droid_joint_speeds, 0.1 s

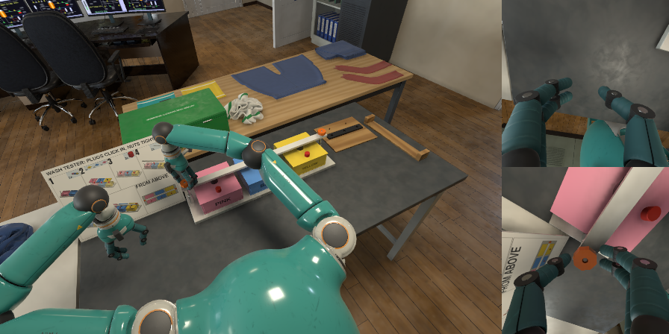R joints 136 23 -73 52 101 -102 -155, 570 67 146, -1 0 -100, -82 -57 1, 42, tips 0 -30 146, 12 29 146, -12 29 146. L joints 134 99 -72 127 -59 101 -19, 372 276 166, 0 0 -100, 17 -98 0, 38, tips 0 28 146, 12 -27 147, -12 -27 147. Torso joints 337. Base. Camera -137 56 850, 66 -24 -71, -43 -90 -9

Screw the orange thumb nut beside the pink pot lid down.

[0.00, 0.00, 0.00, -0.01, 0.00, 0.00, -0.01, 0.67, 0.000, 0.000, 0.000, 0.000, 0.000, 0.000, 0.000, 0.000, 0.000, 0.00, 0.00, 0.00, 0.00, 0.00, 0.00, 0.00, 0.70, 0.000, 0.000, 0.000, 0.000, 0.000, 0.000, 0.000, 0.000, 0.000, 0.000, 0.000, 0.000, 0.00]
